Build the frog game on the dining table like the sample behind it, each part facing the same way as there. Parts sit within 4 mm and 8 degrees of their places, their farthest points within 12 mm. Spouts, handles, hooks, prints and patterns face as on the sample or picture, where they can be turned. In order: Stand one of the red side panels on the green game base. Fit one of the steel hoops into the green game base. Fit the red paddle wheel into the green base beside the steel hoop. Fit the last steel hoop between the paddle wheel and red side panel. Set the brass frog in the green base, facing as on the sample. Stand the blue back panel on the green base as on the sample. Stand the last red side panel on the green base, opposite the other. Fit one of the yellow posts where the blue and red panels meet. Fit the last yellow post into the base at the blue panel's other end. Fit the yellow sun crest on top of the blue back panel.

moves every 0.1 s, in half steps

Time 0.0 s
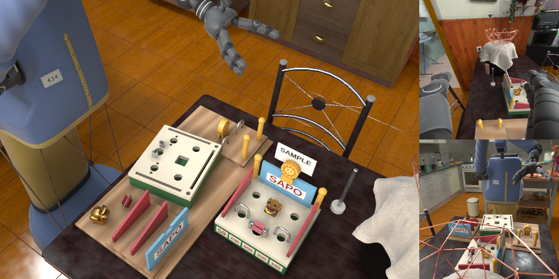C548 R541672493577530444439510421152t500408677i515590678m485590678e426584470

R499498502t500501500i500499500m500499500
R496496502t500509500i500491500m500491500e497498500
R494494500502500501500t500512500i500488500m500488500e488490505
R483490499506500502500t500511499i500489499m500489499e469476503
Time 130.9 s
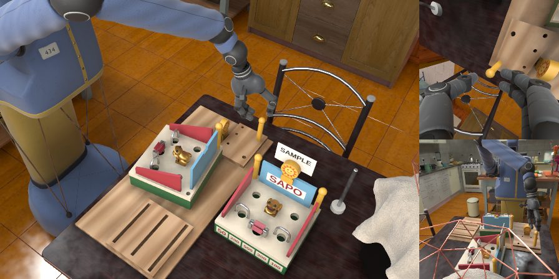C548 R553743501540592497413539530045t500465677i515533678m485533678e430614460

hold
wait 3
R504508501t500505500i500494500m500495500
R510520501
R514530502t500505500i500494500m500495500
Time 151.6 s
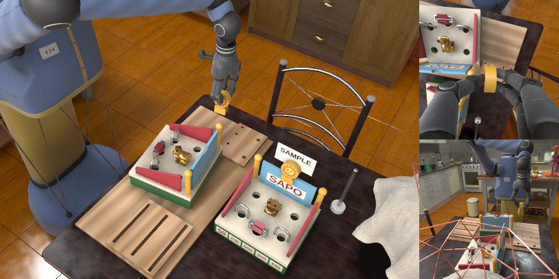C548 R519719493501600500547500588014t500482676i515519678m485519678e419611447

R488468474498536499500
R489474470498536499500
R489476467500536500500e483494486
R487478468500536500500e477478499
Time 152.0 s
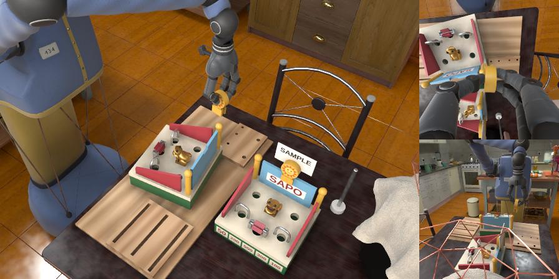C548 R516713486501600500570499571014t500482676i515519678m485519678e414608444

R487478468498536499500e477482493
R487480468498536499500e483500480
R486486464500536500500e485508474
R487490463500536500500e486510473
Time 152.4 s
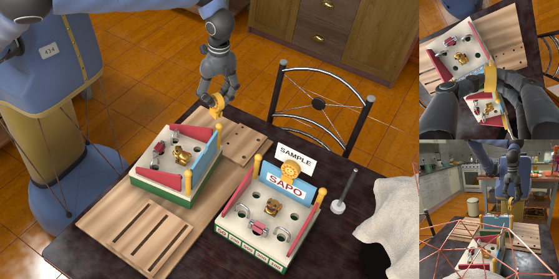C548 R513709478502600499587499549014t500482676i515519678m485519678e409606441

R487492463498536499500e484502479
R486494464498536499500e478488492
R484496466498536499500e479492488
R486500467501536498500e484508476
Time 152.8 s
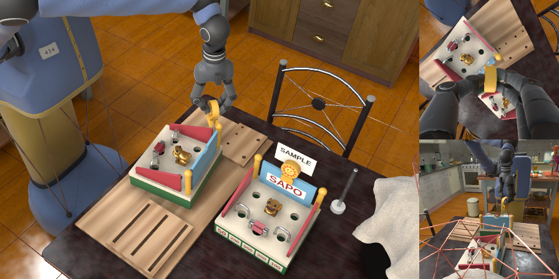C548 R511708470503600498597498526014t500482676i515519678m485519678e403604437

R487508463501536498500
R487512463498536499500
R487514468498536499500
R488518471501536498500
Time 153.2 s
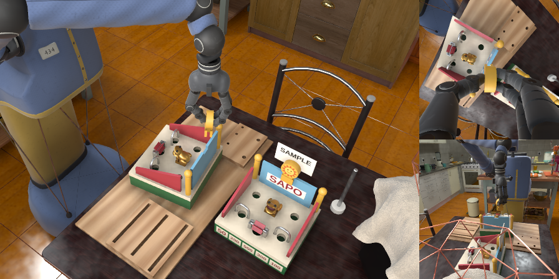C548 R508711460504600498600496494014t500482676i515519678m485519678e400608430

R489524475501536498500
R491528479498534499500e498526475
R495528488498530499500e501522480
R495524493501528498500e503524481
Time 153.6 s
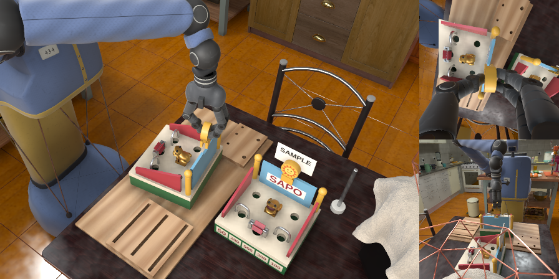C548 R506718455504600497595495468014t500482676i515519678m485519678e399613424

R497520497501522498500
R497514500500514500500
R499506502500508500500
R500502503
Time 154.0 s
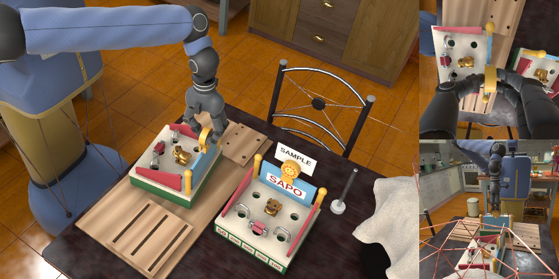C548 R506722454504600498590495457014t500482676i515519678m485519678e399616422

hold
hold
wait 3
R498498506498500499500
R498500509496500499500
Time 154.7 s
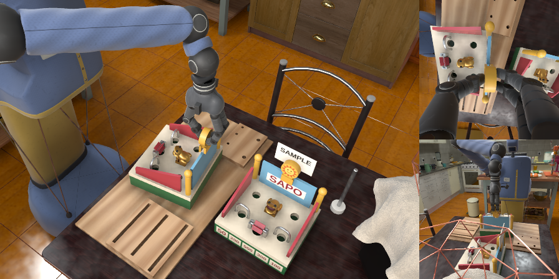C548 R506722454505600497590494457014t500482676i515519678m485519678e399616421

R498500509
R499500507
R499500504
R499504502
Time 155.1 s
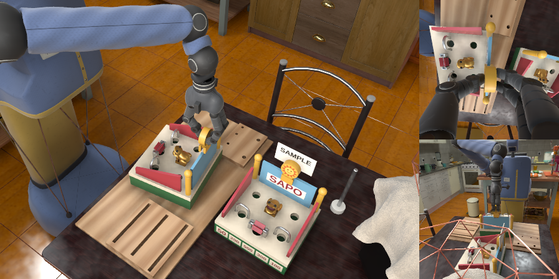C548 R505723455505600496590494457014t500482676i515519678m485519678e400616422

R499508502
R499510504
R499508504
R497508503
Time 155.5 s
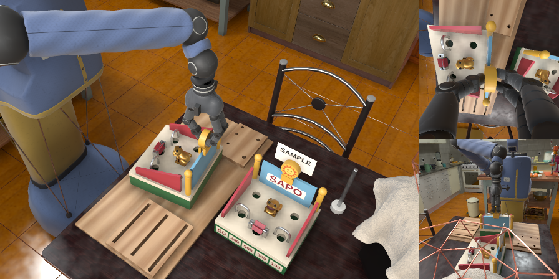C548 R505725455505600496590494457014t500482676i515519678m485519678e400618421

R499510502
R500510503
R500508503
R499508504
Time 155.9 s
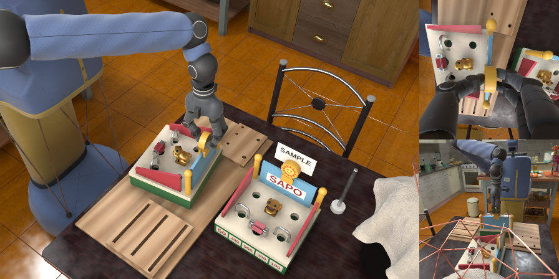C548 R505728455505600496590494457014t500482676i515519678m485519678e401619420

R497508503500500497500
R496508502
R496508502501500498500
R497510503e502508494
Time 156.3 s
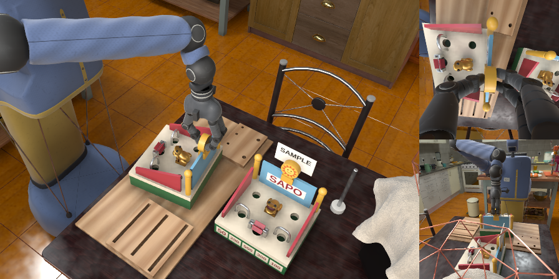C548 R505730455506600496590493457014t500482676i515519678m485519678e400621419

R500510503e503506497
R500510503e505508497
R500514503
R500516503
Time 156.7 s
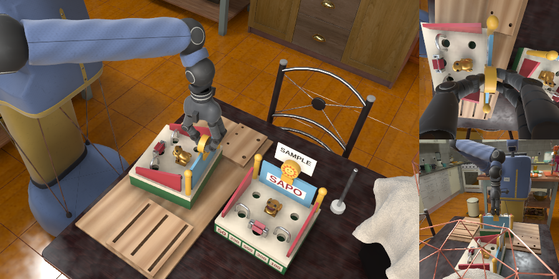C548 R505731455507600496590493457014t500482676i515519678m485519678e400621419

R500498503
hold
hold
hold
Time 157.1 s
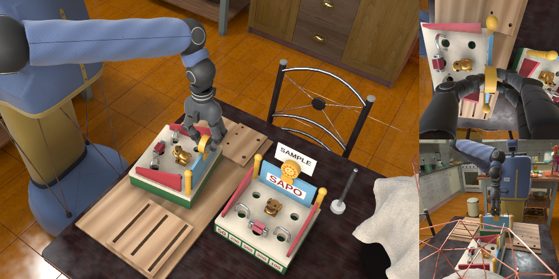C548 R505731455506600497590493457014t500483676i515519677m485519678e400621419

hold
hold
hold
R500496503
R500494503
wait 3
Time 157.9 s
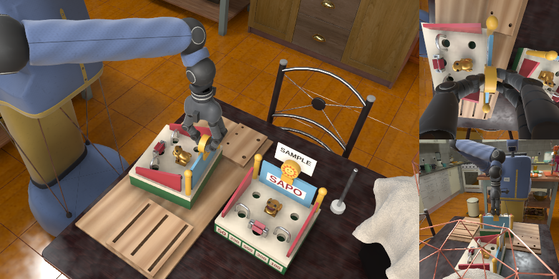C548 R505731455506600497590493457014t500482676i515519678m485519678e400621419

hold
hold
R499500504
R499502504
R499502502
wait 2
R500500503t500518492i500486495m500486495
Rt500506498i500495499m500495499
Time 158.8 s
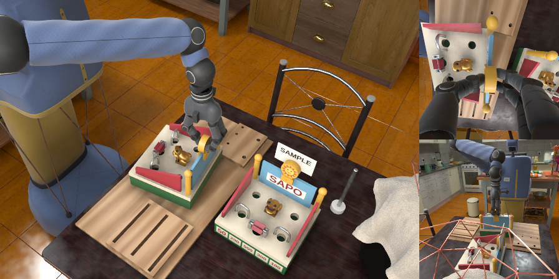C548 R505731455506600497590493457014t500482676i515519678m485519678e400621418

Rt500499500i500501500m500501500
Rt500498500i500502500m500502500
Rt500497500i500503500m500503500
Rt500496500i500504500m500504500
R499494504t500488500i500510500m500509500
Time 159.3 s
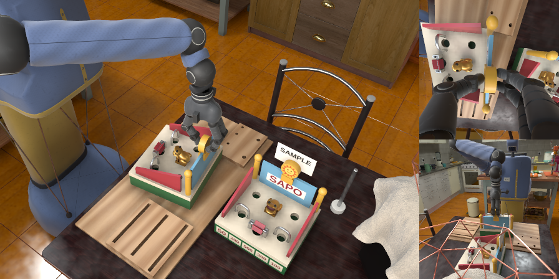C548 R505731455506600497590493457020t500479676i515522678m485522678e400621418

R499486504t500490500i500507500
R497470503i500505500
R497452503e491478511
R496428505e486464517
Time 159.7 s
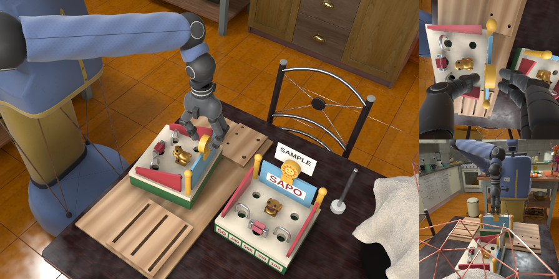C548 R505727455506600497590493457038t500469676i515530678m485530678e399618420

R496410505e485460521
R496402507e479442537
R496402507e476430550
R495410506e481444541
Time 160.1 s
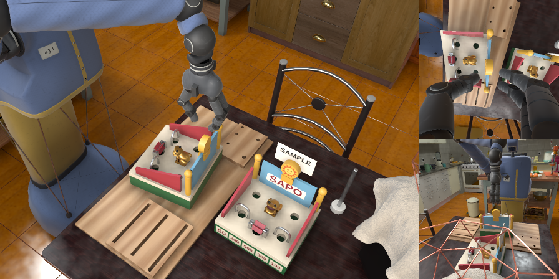C548 R504705456507600497590493457039t500468676i515530678m485531678e393604428

R495432506e488468524
R497472503
R499506502
R499514502
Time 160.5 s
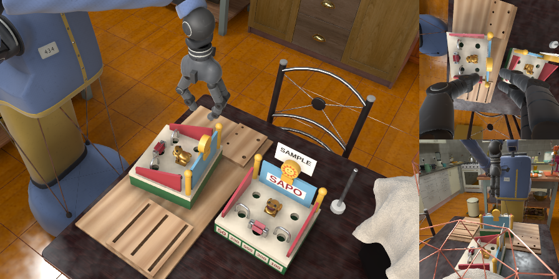C548 R503697456506600497590493457039t500469676i515530678m485531678e391600430

R499508504
hold
hold
hold
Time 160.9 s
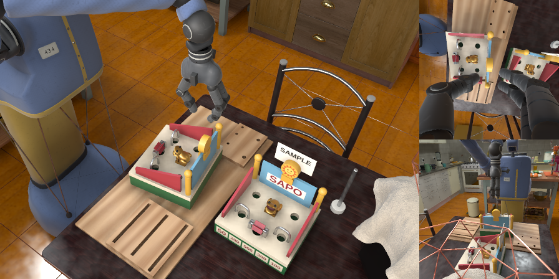C548 R503699456506600497590493457039t500469676i515530678m485531678e391601430

hold
hold
hold
hold
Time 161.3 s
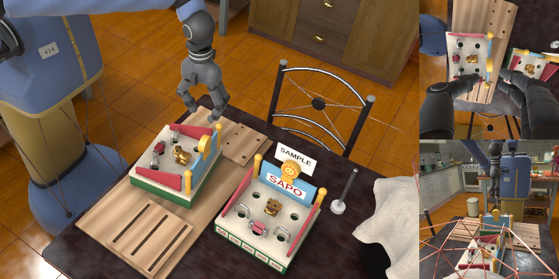C548 R503699456506600497590493457039t500469676i515530678m485531678e391601430

hold
hold
hold
hold
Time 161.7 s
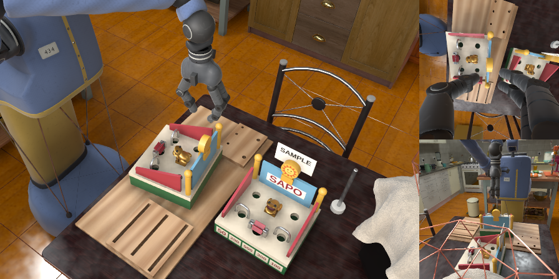C548 R503699456506600497590493457039t500469676i515530678m485531678e391601430

done
